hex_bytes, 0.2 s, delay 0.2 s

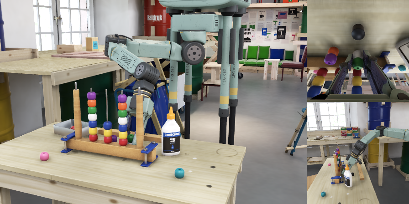R -73 375 1046, -20 85 -49, 92 0 -38, 26. Camera 414, 0 23 97, 100 0 0

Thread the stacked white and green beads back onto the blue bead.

6D47D3606800800800FD1
